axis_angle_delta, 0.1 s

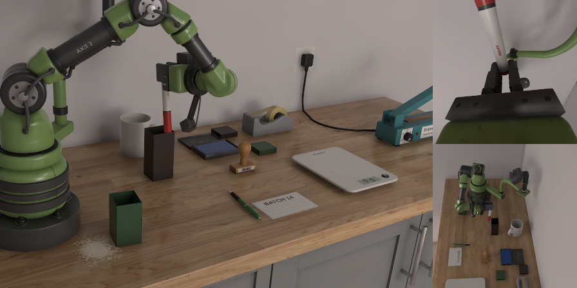R 174 276 258, -80 59 -13, -59 -80 1, 16. Camera 515 -860 580, -18 91 -38, 97 22 6

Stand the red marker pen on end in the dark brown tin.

position: -1.2 1.6 0.7; rotation: 0.65 0.76 0.03 6.8; gripper: 1.1
